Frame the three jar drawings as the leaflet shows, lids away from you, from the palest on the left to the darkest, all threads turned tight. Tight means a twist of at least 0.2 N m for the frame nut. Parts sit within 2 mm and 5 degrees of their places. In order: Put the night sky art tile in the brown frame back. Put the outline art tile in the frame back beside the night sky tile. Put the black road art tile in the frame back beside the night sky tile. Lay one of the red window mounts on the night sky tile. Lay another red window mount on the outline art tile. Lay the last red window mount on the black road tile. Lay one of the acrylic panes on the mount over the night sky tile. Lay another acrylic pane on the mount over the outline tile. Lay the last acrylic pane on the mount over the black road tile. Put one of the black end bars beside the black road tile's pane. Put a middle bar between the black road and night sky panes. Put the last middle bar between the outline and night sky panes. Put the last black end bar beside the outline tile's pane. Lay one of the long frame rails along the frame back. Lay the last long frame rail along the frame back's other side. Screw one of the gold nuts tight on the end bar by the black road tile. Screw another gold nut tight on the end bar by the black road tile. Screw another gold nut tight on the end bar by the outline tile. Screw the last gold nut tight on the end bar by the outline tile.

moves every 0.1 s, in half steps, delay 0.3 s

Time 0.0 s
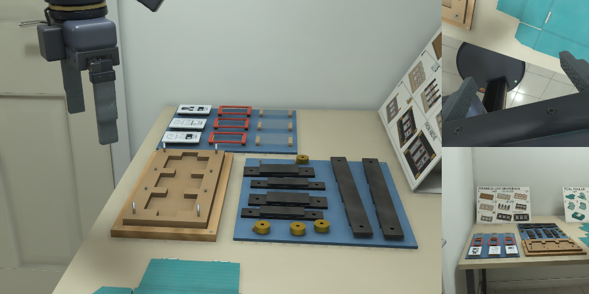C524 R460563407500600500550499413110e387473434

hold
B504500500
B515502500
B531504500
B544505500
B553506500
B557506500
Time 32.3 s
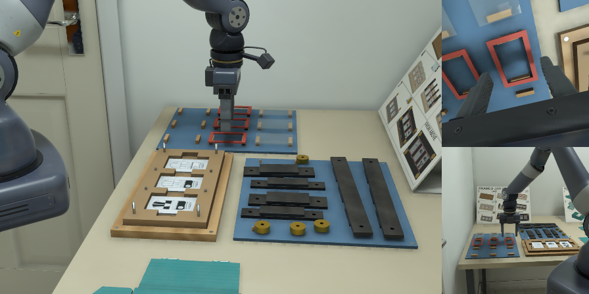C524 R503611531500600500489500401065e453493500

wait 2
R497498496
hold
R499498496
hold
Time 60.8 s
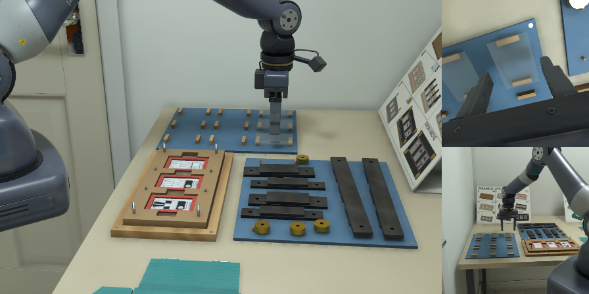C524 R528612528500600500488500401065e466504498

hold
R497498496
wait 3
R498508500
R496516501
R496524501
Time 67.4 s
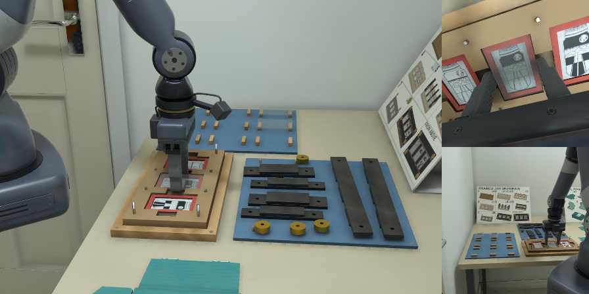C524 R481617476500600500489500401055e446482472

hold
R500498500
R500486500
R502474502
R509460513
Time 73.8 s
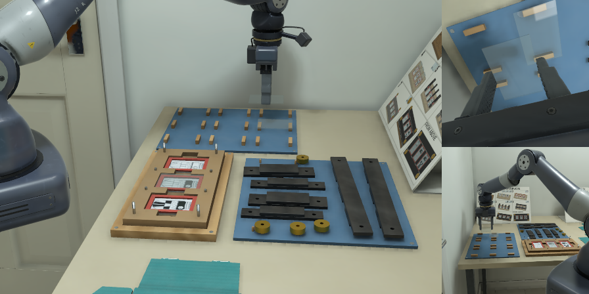C524 R523606557500600500489500401055e461507511

R439498406
R439498408
R437498406
R439498408
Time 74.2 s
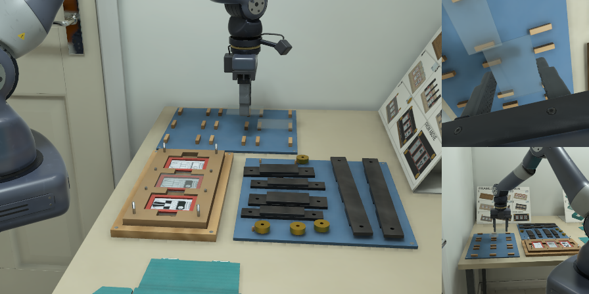C524 R510606536500600500489500401055e453493500

R439498406
R439500408
R442504414
R450512424
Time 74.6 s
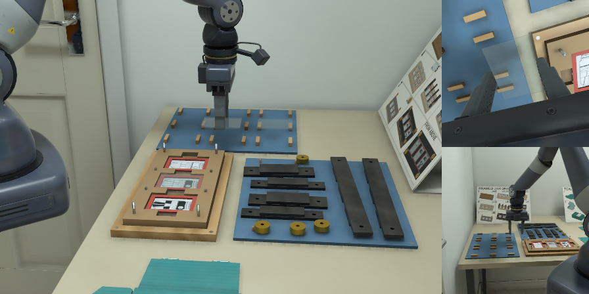C524 R498606519500600500489500401055e447486492

R459522439
R474526462
R488522482
R496514493
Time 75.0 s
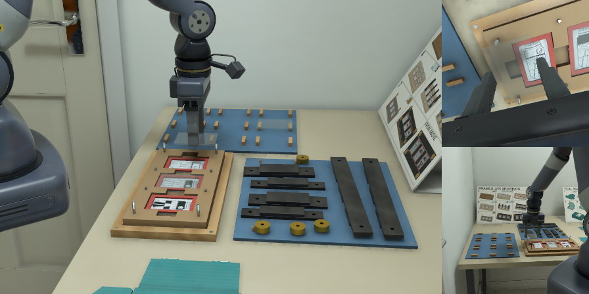C524 R485608499500600500489500401055e441480482

R500506498
hold
hold
hold
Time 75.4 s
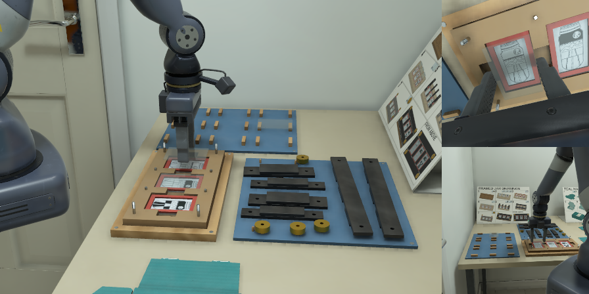C524 R483613495500600500489500401055e443481482

hold
hold
R498500500
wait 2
R500500500
hold
R500502498
R500508498
R500514498
R500514498
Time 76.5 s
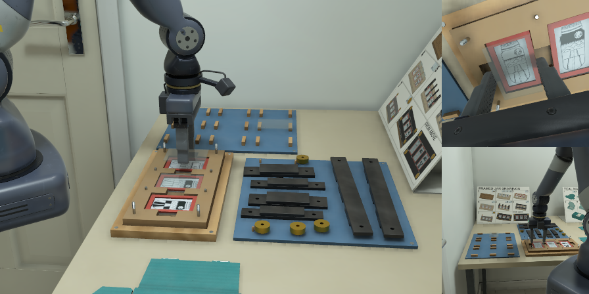C524 R483613496500600500489500401055e443482482

R500512498
R498508500
R500504500
R500502500
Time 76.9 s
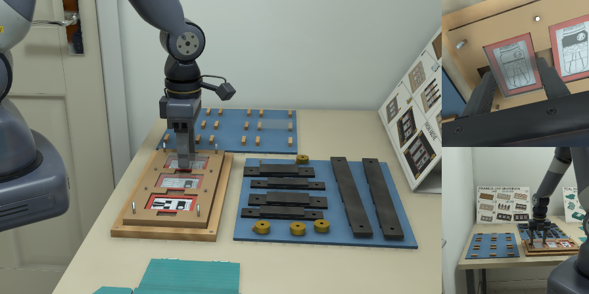C524 R483616495500600500489500401055e446483483

R500502498
hold
hold
hold
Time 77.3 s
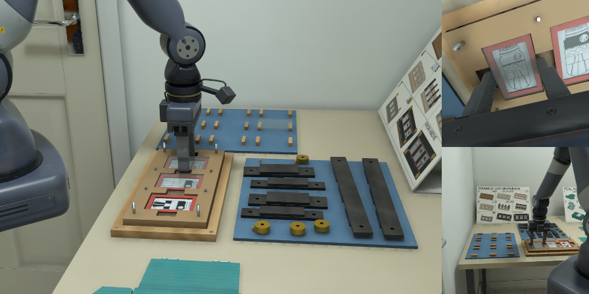C524 R483617495500600500489500401055e446484483

R498500500500500500510
R500500500500500500509
hold
hold
R498492498
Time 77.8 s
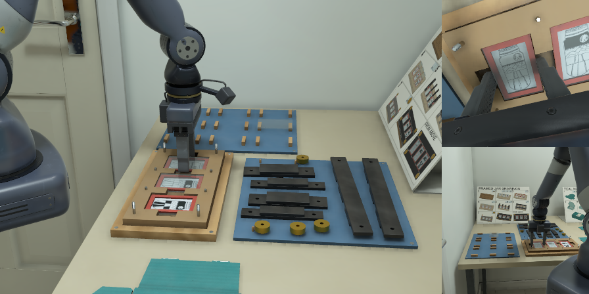C524 R482617495500600500489500401061e446484483

R498480498
R505466507
R518454519
R534460538500500500503
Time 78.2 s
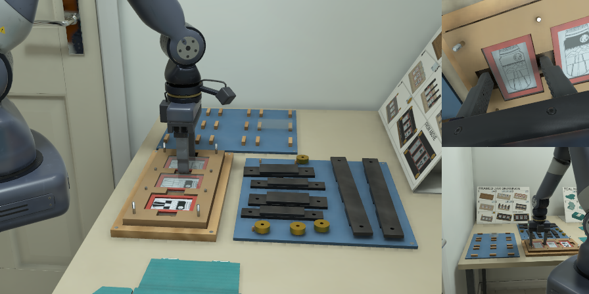C524 R483617495500600500489500401064e446483483

R553476561
R568490578
R574498583
R574500583502502500500
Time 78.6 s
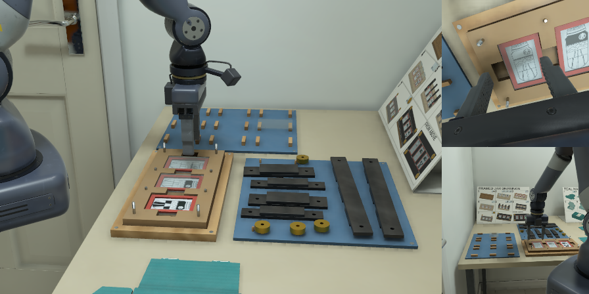C524 R486608500500600500489500401064e441481483

R574500583
R575500583
R574500583
R571500582
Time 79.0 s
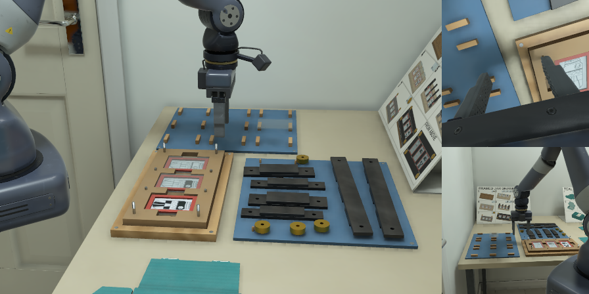C524 R502607517500600500488500401067e450488492

R571502580
R565506573
R552512559
R536514540
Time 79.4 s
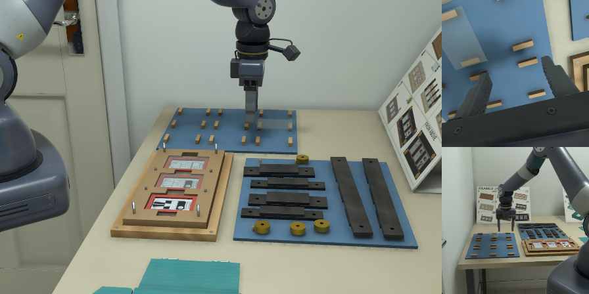C524 R518607536499600500488500401067e459499501

R518516521
R508512509
hold
hold
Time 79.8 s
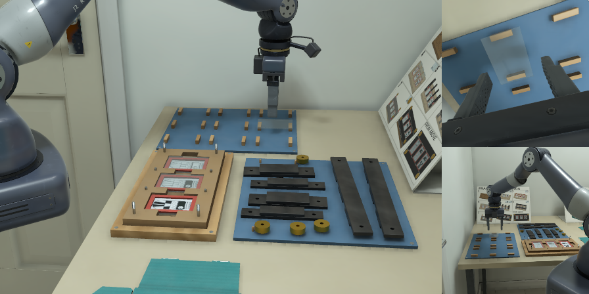C524 R530610549500600500488500401067e467513509

hold
hold
hold
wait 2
R497506496
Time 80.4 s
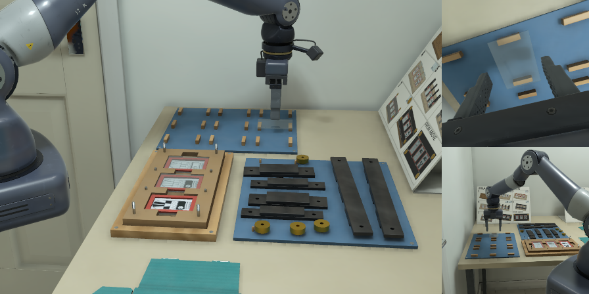C524 R530612550500600500488500401067e467514510

R497516496
R498524498
R498528498
R498520498500498500500
R500510498
hold
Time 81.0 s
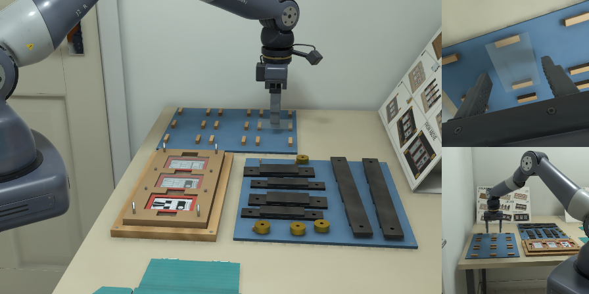C524 R530616550500600500488500401067e468516510

hold
hold
R500498498500500500484
hold
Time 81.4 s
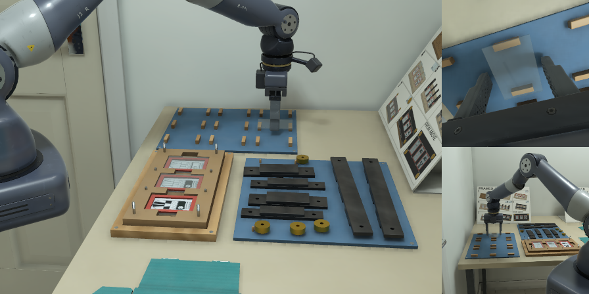C524 R530618550500600500489500401067e469517510

hold
hold
hold
hold
hold
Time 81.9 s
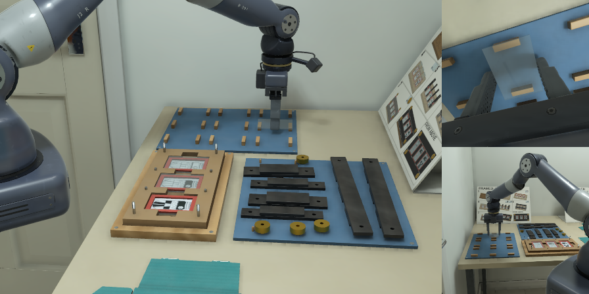C524 R530618550500600500489500401056e469517510

hold
R498492498
R498480498
R494462491
R488446478
R475448454
R459466429
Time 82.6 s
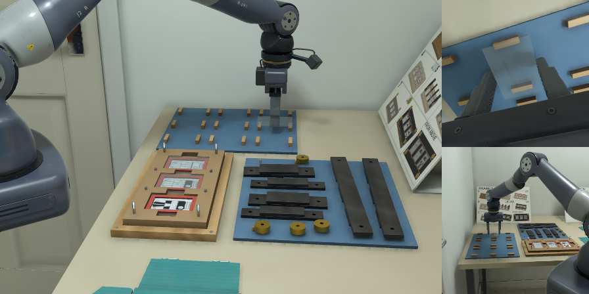C524 R530614549500600500489500401055e467514510

R450484410
R446492403
R445496399
R443498399
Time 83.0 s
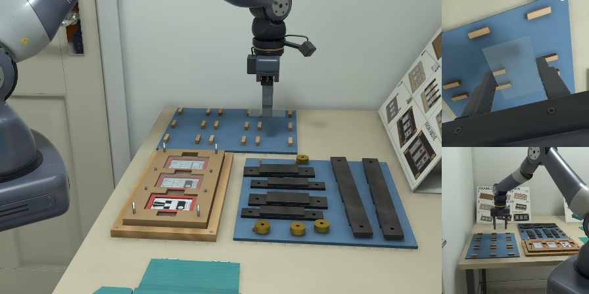C524 R522607536500600501489501401055e461501501

R444498403
R444498403
R446498403
R444498401
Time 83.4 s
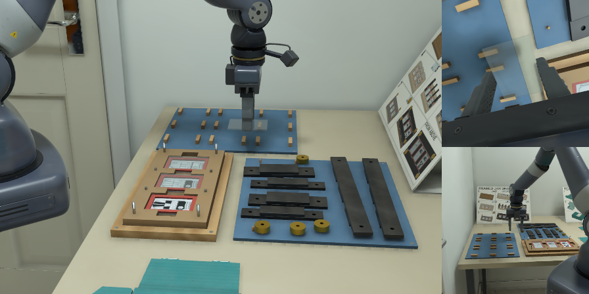C524 R512606517500600501489501401055e456492493

R444498403
R446498403
R446498401
R446498403
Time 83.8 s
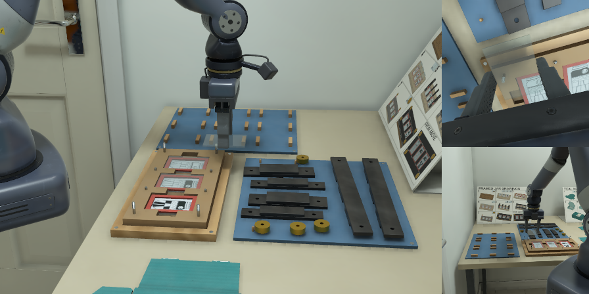C524 R498606493500600501489501401055e446483479

R444502403
R447504407
R455512417
R465522436
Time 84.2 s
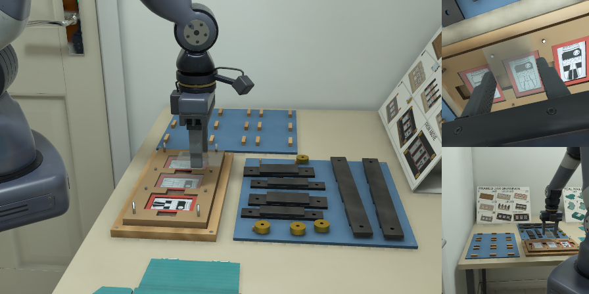C524 R488606474500600501489501401055e441479472

R477526458
R488524478
R496516493
hold
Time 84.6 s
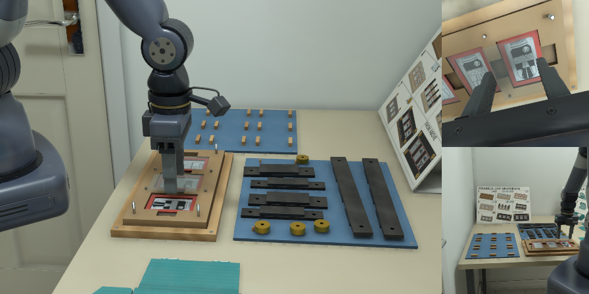C524 R479611457500600500489500401055e439478463

hold
hold
R500500500
hold
R500502502
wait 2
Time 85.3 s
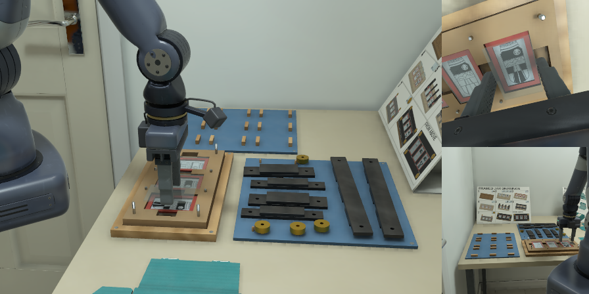C524 R478613456500600500489500401055e440479462

hold
R500508498
R500516498
R500516500
R500510500
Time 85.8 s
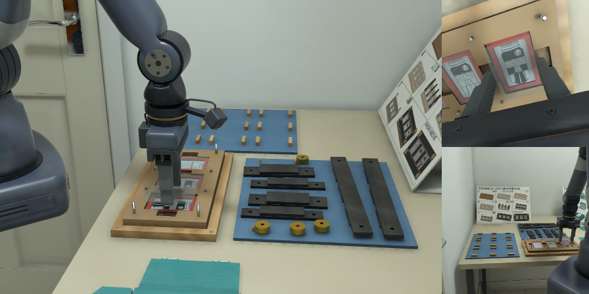C524 R479613456500600500489500401055e441480462

R498508500
R498506500
hold
R500502500
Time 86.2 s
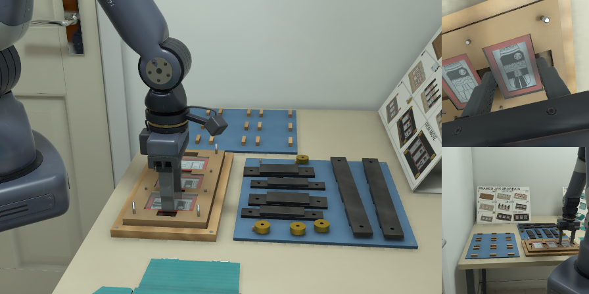C524 R479616456500600500489500401055e444481462

hold
hold
R500502500500500500510
R500502500500500500509
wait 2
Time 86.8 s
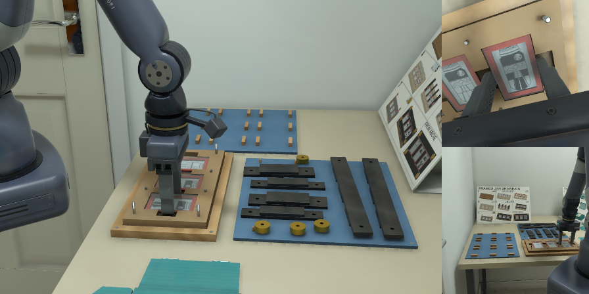C524 R478617456500600500489500401055e445482462

R500492498
R500482498
R506468501
R517456505
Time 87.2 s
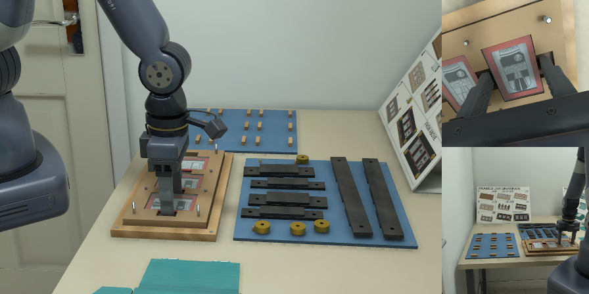C524 R479617456500600500489500401064e445482461

R542458506500502500478
R571474510
R594488514
R603496514
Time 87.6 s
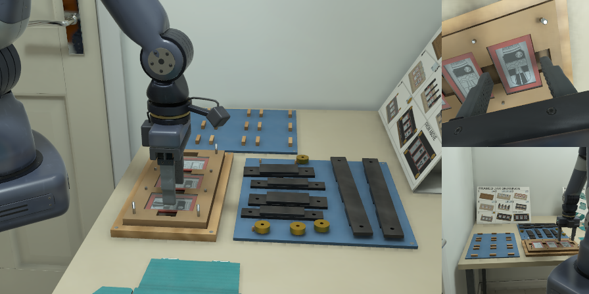C524 R481610457500600500489500401064e439479463

R603500514
R601500515
R586500514
R569500511502502498500
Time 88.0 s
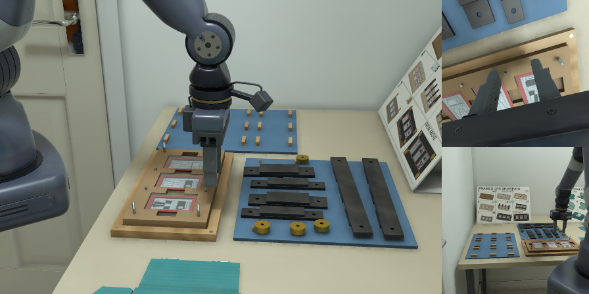C524 R499607459499600500488500401042e447483464

R553502508
R531502504
R515500501
R504498501
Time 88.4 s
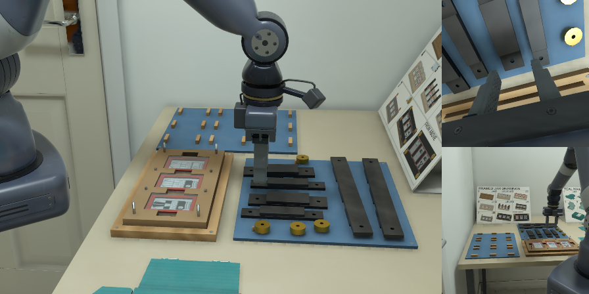C524 R519607463500600500487500401042e459491465

hold
hold
hold
hold
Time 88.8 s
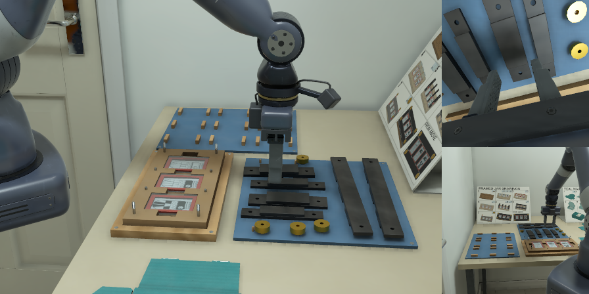C524 R522608463500600500487500401042e460492465

hold
R498498498
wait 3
R508508498
R516518499
R524534497
R526544497
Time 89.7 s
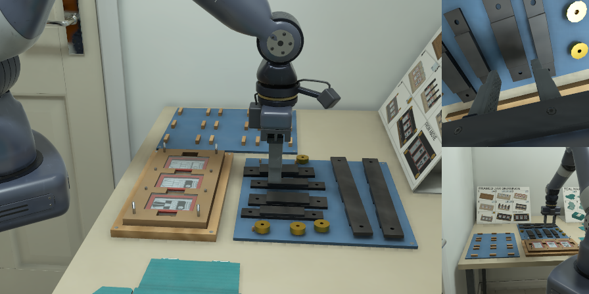C524 R522608463500600500487500401042e460492465

R516544497
R504532499
R498520500
R498512500
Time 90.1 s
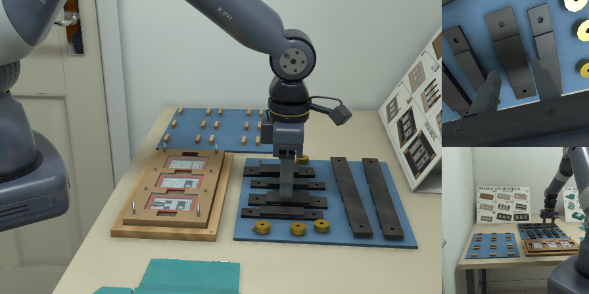C524 R528616462500600500487500401042e466498465

hold
hold
hold
R498500498500498500489
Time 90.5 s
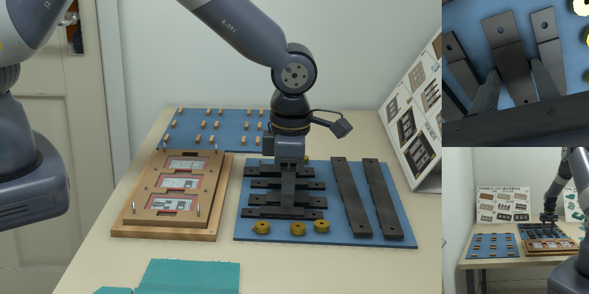C524 R528620463500600500487500401042e469501465

hold
hold
R500498500
hold
R498498500500500500496
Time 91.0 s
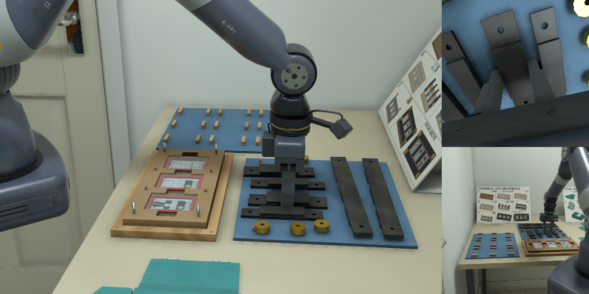C524 R528620462500600500488500401035e469501465

R498492500
R498482500
R496462499
R487440496
R469434490
R443448481
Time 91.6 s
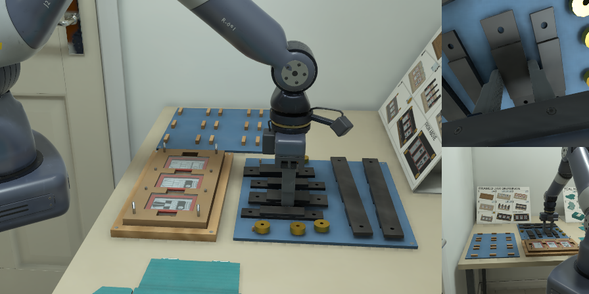C524 R528618462500600500488500401035e468500465

R421468473
R404486468
R397496465
R395498466
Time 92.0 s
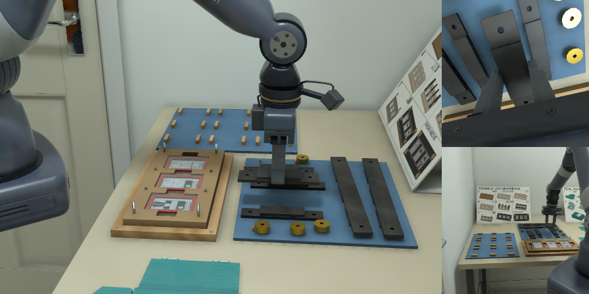C524 R519606459500600500488500401035e456489463

R395498466498498500500
R402500466
R411504471
R428508477500500502500
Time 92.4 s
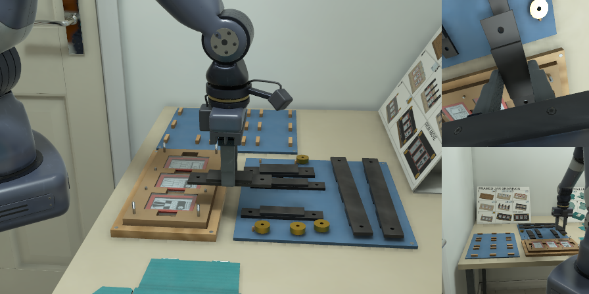C524 R500605453500600501488501401035e446482461

R448510484
R469512490
R487510494
hold
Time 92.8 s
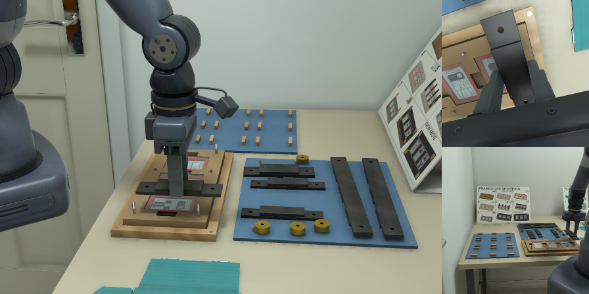C524 R480606446500600500489500401035e435477458

hold
hold
hold
hold
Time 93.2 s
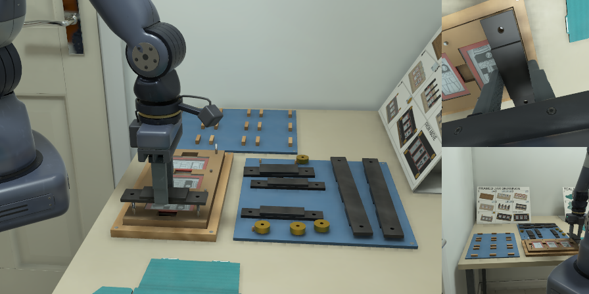C524 R477608445500600500489500401035e435477458

hold
R500500500
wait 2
R500506500
R500514500
R498518500
R498518500
R500520500
R500518500
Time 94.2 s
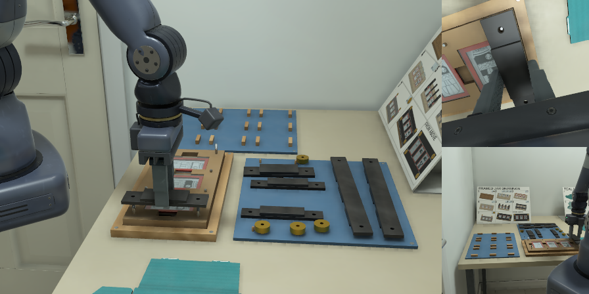C524 R477610445500600500489500401035e438479457

R500516500
R500514500
R500508500
hold
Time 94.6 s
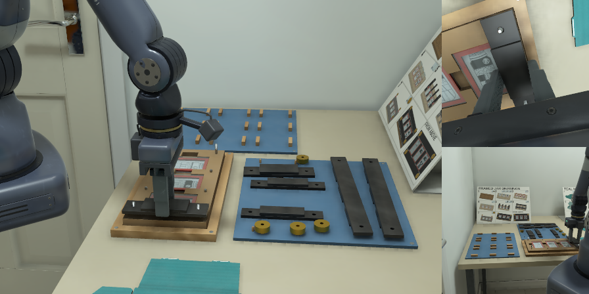C524 R477614445500600500489500401035e441480456

hold
R500502500500500500510
R500502500500500500509
hold
hold
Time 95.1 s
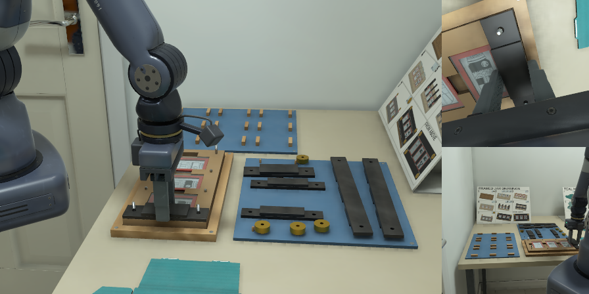C524 R477615445500600500489500401035e442481456

R498494500
R498484500
R506472501
R519462502
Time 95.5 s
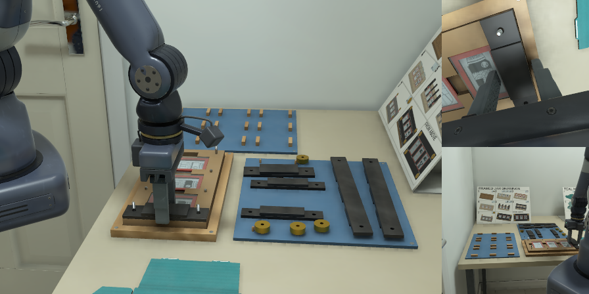C524 R477616445500600500489500401044e443481456

R542466506500500500488
R569476511
R588490513
R599498515
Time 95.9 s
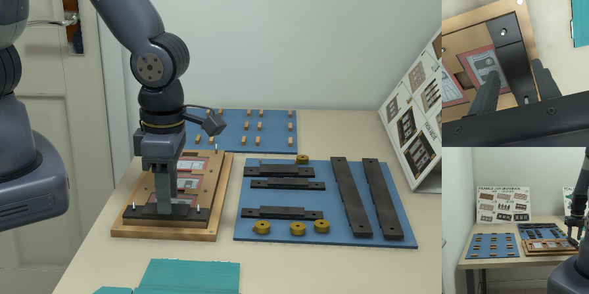C524 R479610446500600500489500401044e439479457

R597500516
R593500514
R580500513
R565500510
